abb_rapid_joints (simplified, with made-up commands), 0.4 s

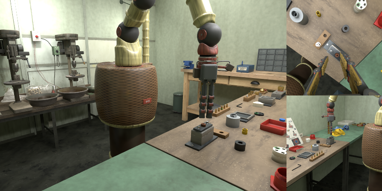R joints 5 47 -9 117 0 26 129, 585 -50 945, 0 0 -100, 72 -69 0, 44. Torso joints 341. Base. Camera 963 -682 1174, -74 63 -23, 65 76 -1
MoveAbsJ [5.3,46.6,-9.2,116.5,0.0,25.7,128.7], v10, fine, tool0;
g_MoveTo 44.0;
Set_torso [341.2];
Set_base [0.0,0.0,0.0];

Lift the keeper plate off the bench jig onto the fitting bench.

MoveAbsJ [5.5,46.0,-7.8,115.4,0.0,26.0,88.1], v20, fine, tool0;
Set_base [0.1,0.1,0.0];
